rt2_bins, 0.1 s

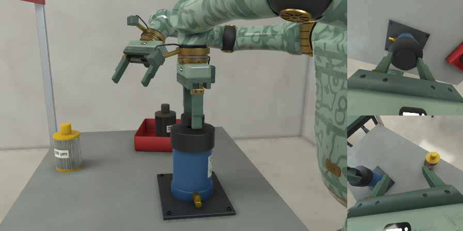R 610 -225 240, 46 58 -68, 78 -62 0, 88. L 478 -30 184, 0 2 -100, 8 -100 -2, 64. Base. Camera 598 661 386, -11 -96 -27, -99 12 -1

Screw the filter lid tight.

0 128 128 128 128 128 128 50 128 128 128 126 127 169 107 128 128 128
